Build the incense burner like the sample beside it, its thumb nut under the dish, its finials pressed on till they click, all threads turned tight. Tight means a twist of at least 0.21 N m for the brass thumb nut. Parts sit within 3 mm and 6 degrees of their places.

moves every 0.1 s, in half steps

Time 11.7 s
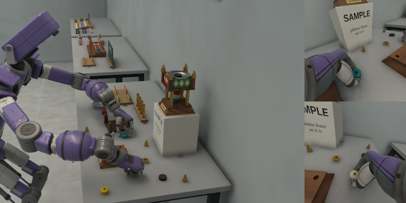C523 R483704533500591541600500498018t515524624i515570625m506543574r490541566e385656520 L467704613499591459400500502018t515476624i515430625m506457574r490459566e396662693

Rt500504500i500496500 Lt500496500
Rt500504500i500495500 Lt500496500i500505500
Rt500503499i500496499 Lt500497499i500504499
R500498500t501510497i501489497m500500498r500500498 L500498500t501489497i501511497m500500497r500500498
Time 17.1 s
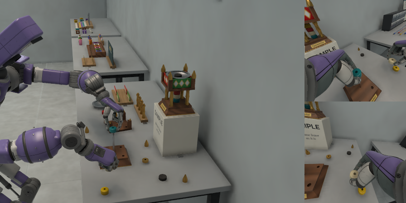C523 R460684514507591540598501482013t515527624i516567625m506545563r490543556e359650482 L458669564496592460401502515014t516473624i516434625m506455562r490457556e403645653

L500512500
L500508500
L500504500
hold
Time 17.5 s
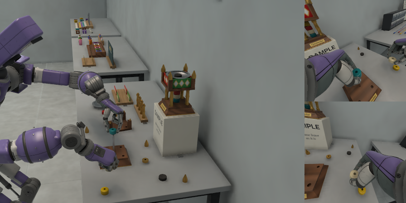C523 R460684514507591540598501482013t515527624i516567625m506545563r490543556e359650482 L458671564496592460401502515014t516473624i516434625m506455562r490457556e403646653

hold
hold
L500514500
L500530500
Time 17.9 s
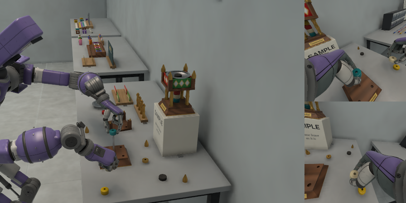C523 R460684514507591540598501482013t515527624i516567625m506545563r490543556e359650482 L458673564496592460401502515014t516473624i516433625m506455562r490457556e403647653

Rt503519495i502482495 L500546500
L500558500e493524506
L500562500e493524506
L500560500
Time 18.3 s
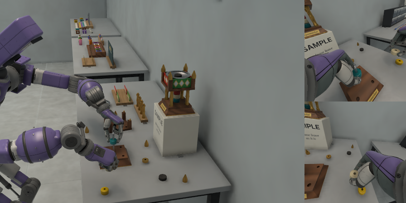C523 R460684514507591540598501482013t516528624i515568625m506545563r490543556e359650482 L458685564496592460401502515014t516473624i516433625m506455562r490457556e401652654

L500554500
L500544500
L500534500
L500524500
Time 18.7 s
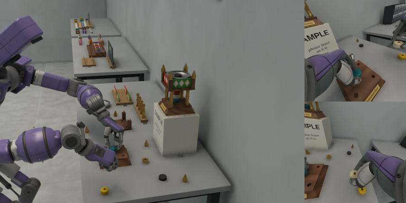C523 R460684514507591540598501482013t516528624i515568625m506545563r490543556e359650482 L459694564496592460401502515014t516473624i516433625m506455562r490457556e400657653

L500512500
L500504500
Lt501481495
hold
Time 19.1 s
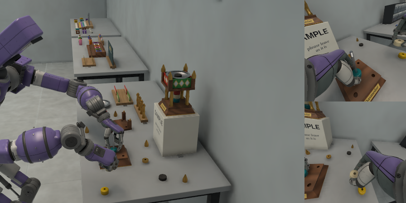C523 R460684514507591540598501482013t516528624i515568625m506545563r490543556e359650482 L459695564496592460401502515014t516473624i516434625m506455562r490457556e400658653

R501498503 Lt500486497i501515496
R500492515t501518495i503481494 Lt500495499i500505499
R499482534 Lt501500500i500499500
R498470558500498500500 Lt501501500i501499500
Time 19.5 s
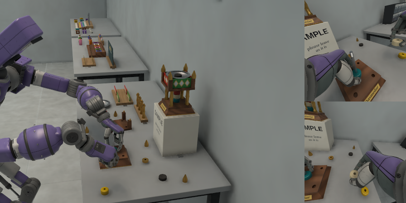C523 R460682517507591540598501482013t516528624i515567625m506545563r490543556e360650483 L459695564496592460401502515016t516474624i515432625m506455562r490457556e400658653

R497460579 Lt501502500i501499500
R497456590500498500500 L500498500i500498500
R496452596 L500494500t500505500i500495500m500501502r500501502
R496454598500498500500e540480530 L498482504t499505500m500502506r500501505
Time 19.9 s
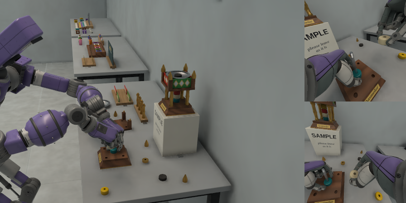C523 R459672539507591540599500483013t516527624i515567625m506545563r490543556e367648487 L458694564496592460401502515022t516478624i516428625m506455564r490458557e400658653

R498456599 L496470514500496500500m500502507r500501505
R497462594500498500500 L492460536500490500500t499502500i499498500m500501507r500501506
R498470588 L486454559503484499500m500500506r500501505e495474552
R498488566500498500500 L481460581504480500500r500501504
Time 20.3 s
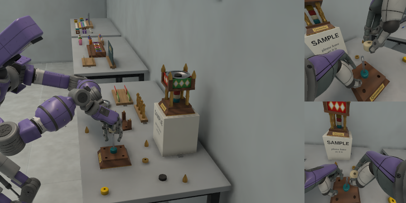C523 R459665557506591540599500484013t516527624i515567625m506545563r490543556e376645495 L457687571499592461400503508025t516481624i515425625m506457572r490459564e400654660

R499502539 L477472590504478502500
R499506517 L476482594504476502500
L474488598506474502500m500500501
L475492600506474502500e468488567
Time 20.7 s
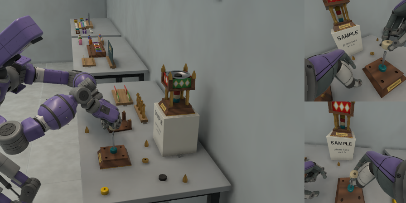C523 R458665562506591540599500485013t516527624i515567625m506545563r490543556e378645498 L451681595507593465401503488025t515481624i515425625m506457574r490460566e394652676

L476496598506474502500e466484566
L477500597505476504500
L475502596505476504500
L476504598506474502500
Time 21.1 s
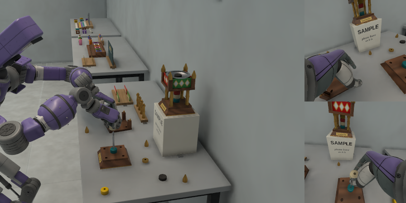C523 R458665562506591540599500485013t516527624i515567625m506545563r490543556e378645498 L446681617512594469405502469025t515481624i515425625m506457574r490460566e386650690

L476506598506474502500
L476508598505474504500e449484554
L476508598503474503500e446480551
L476510598503474503500e443482548
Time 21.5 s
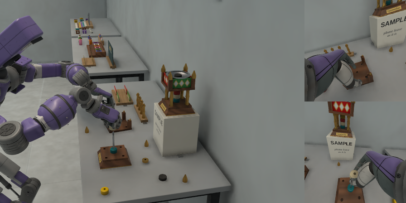C523 R458665562506591540599500485013t516527624i515567625m506545563r490543556e378645498 L442683636515595474412501453025t515481624i515425625m506457574r490460566e374647702

Rt501518494i503481494 L477512597505476504500
L476512598505476504500
L477514597503474503500
L477518597503474503500
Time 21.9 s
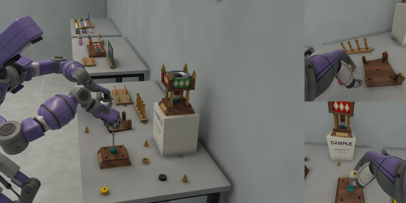C523 R458665562506591540599500485013t515528624i516567625m506545563r490543556e378645498 L436686660517596480424500435025t515481624i515425625m506457574r490460566e361643711

L478520595503476503500
L479522591503476503500
L482522579503478503500
L486522553503486503500
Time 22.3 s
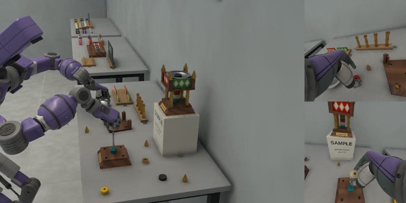C523 R458665562506591540599500485013t515528624i516567625m506545563r490543556e378645498 L432691679518597485436500423025t515481624i515425625m506457574r490460566e350639716

L492520534501492503500
L496512514
hold
hold
hold
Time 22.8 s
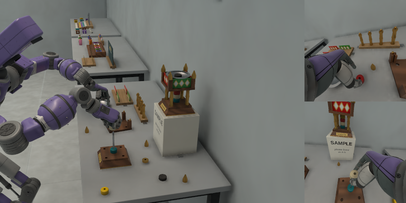C523 R458665562506591540599500485013t515528624i516567625m506545563r490543556e378645498 L431693681517597485437500422025t515481624i515425625m506457574r490460566e348639716

R500504500
R499508502
R499510502499500497500
R499510502
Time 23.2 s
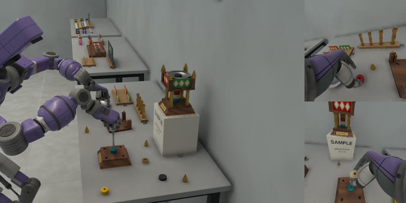C523 R458667562507591540599499485013t515528624i516567625m506545563r490543556e377646498 L431693681517597485437500422025t515481624i515425625m506457574r490460566e348639716

R499510502501500498500
R500510500
R500508500
R500510500
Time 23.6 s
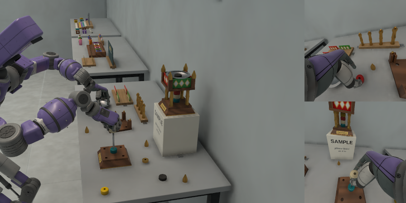C523 R458669563507591540599499485013t515528624i516567625m506545563r490543556e377647497 L431693681517597485437500422025t515481624i515425625m506457574r490460566e348639716

R500512500
R500510500
R500506500
hold
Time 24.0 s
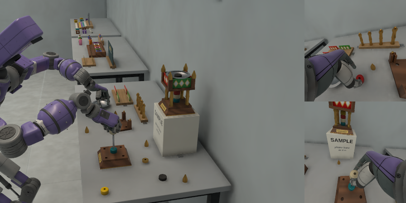C523 R458671563507591540599499485013t515528624i516567625m506545563r490543556e376648497 L431693681517597485437500422025t515481624i515425625m506457574r490460566e348639716

hold
R500504500t503518495
R500516500
R500532500
R500550500e493518497
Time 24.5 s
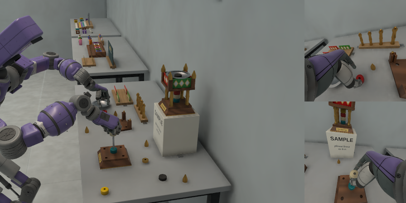C523 R458674563507591540599499485013t516528624i516567625m506545563r490543556e376650497 L431693681517597485437500422025t515481624i515425625m506457574r490460566e348639716

R500562500e491522496
R501560498
R500552500
R500538500
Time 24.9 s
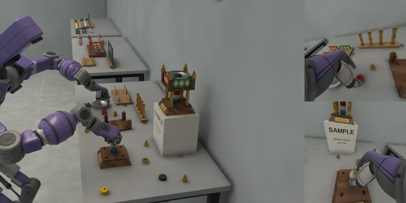C523 R458687563507591540599499485013t516527624i516567625m506545563r490543556e374655497 L431693681517597485437500422025t515481624i515425625m506457574r490460566e348639716

R500526500
hold
R500504500
R500500500
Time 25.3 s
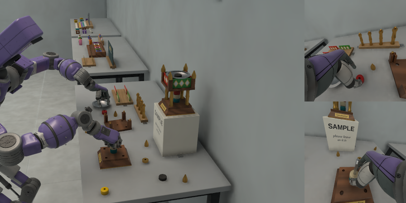C523 R458690562507591540599499485013t516527624i516567625m506545563r490543556e374657497 L431693681517597485437500422025t515481624i515425625m506457574r490460566e348639716

hold
Rt501514497i501485496
Rt500505499i500495499
Rt500499500i500501500
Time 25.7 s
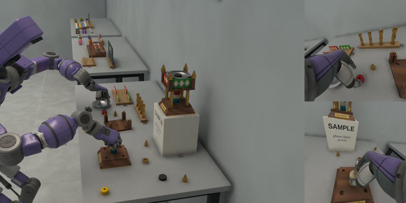C523 R458690563507591540599499485014t516527624i515568625m506545563r490543556e374657497 L431693681517597485437500422025t515481624i515425625m506457574r490460566e348639716

Rt500499500i501501500
Rt500498500i501502500
R500498500t500498500i500502500
R500496500t500494500i500505500m500500502r500499501
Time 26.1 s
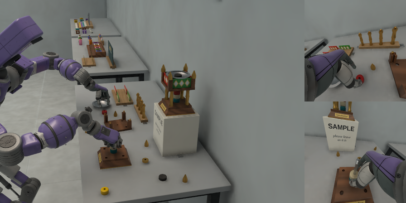C523 R458690562507591540599499485018t515524624i516570625m506545563r490543556e374657497 L431693681517597485437500422025t515481624i515425625m506457574r490460566e348639716

R499484493498500499500m500499506r500499505
R499472482496500500500i500503500m500498507r500499505
R500470454490500502500i499501500m500499507r500499506
R499478426484500502500m500500505r500499505
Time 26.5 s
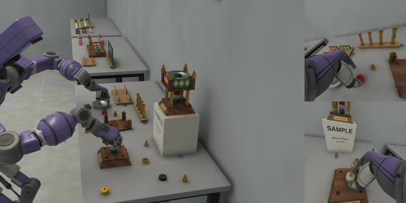C523 R458686558507593537599499485024t515519624i516575625m506543571r490541562e373654495 L431693681517597485437500422025t515481624i515425625m506457574r490460566e348639716

R499490404481500503500m500501503r500499504e477472467
R498502402481500505500e475474468
R497510399479500504500m500500501
R498516397477500503500m500500501
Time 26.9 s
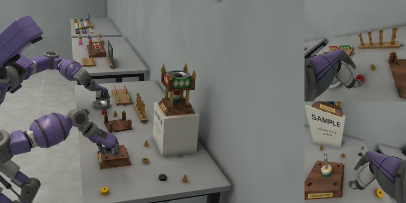C523 R458685535504597522599499485025t515519624i515575625m506543574r490540566e367649488 L431693681517597485437500422025t515481624i515425625m506457574r490460566e348639716

R498520402479500504500
R498522402479502504500
R498522408481500503500
R498520417483500504500e485490485
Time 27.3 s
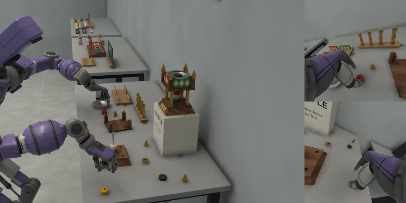C523 R457690513501600507599500485025t515519624i515575625m506543574r490540566e362648484 L431693681517597485437500422025t515481624i515425625m506457574r490460566e348639716

R499516436486500503500
R499510461491500501500
R501506483
hold
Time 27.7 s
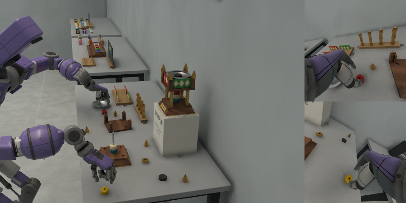C523 R456693503500600500599500485025t515519624i515575625m506543574r490540566e361647482 L431693681517597485437500422025t515481624i515425625m506457574r490460566e348639716

hold
hold
hold
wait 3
R499512502 L500512500
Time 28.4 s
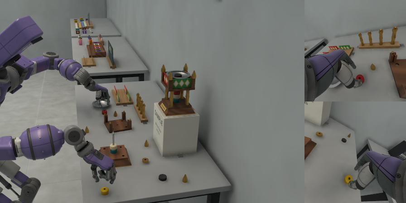C523 R457693503500600500599500485025t515519624i515575625m506543574r490540566e361647482 L431693681518597485437500422025t515481624i515425625m506457574r490460566e348639716

R499526502 L498526499
R500538500 L496538498
R500542500 L497542501
R500538500 L498536499
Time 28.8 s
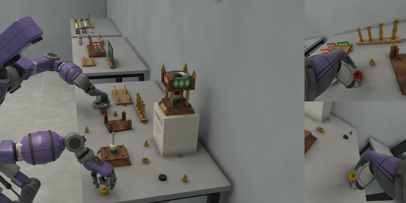C523 R456700504500600500599500485025t515519624i515575625m506543574r490540566e361650483 L431700681517597485437500422025t515481624i515425625m506457574r490460566e349641716

R500528500 L498528499
R500514500 L500516500
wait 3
R500500500
hold
L502498501
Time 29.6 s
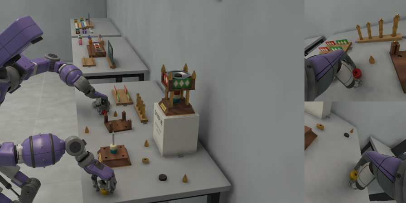C523 R456704504500600500599500485025t515519624i515575625m506543574r490540566e361652483 L431704681517597485437500422025t515481624i515425625m506457574r490460566e349642716

hold
hold
hold
Rt500505500i500495500 L500500500503500499500t500495500i500505500
R500500500498502499500
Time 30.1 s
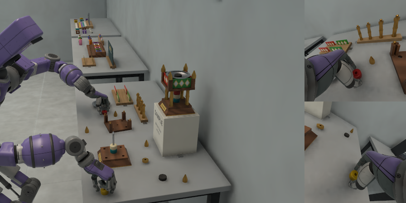C523 R456704504500600500599500485023t516520624i515574626m506543574r490540566e361652483 L431704681518597486437500422024t515480624i515426626m506457574r490460566e349642716

Ri500495500 L500500500500500500500t500495500i500505500
R500500500500500500500t500504500i500494500 Lt500496500i500505500
Ri500494500 Lt500496500i500505500
Rt500499500i500498500 Lt499496500i500506500
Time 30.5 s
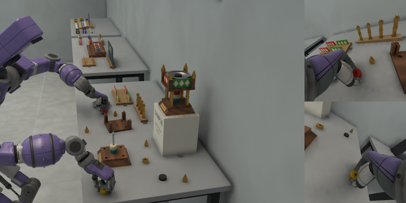C523 R456704504500600500599500484016t516524625i515568626m506543574r490540566e361652483 L431704681518597486437500422016t516475625i515432626m506457574r490460566e349642716

Rt500506499i501493498m500500499 Lt500496499i501505499
R500498500t501513497i502487496m500500497r500500497 L500498500t501489497i502512496m500500497r500500498
R500488500t501519495i502483495 L500484496t502481494i503519493r500500497
R502474501t501519495i502484495m500500497r500500497 L503466488500502500500t502480494m500500497r500500497
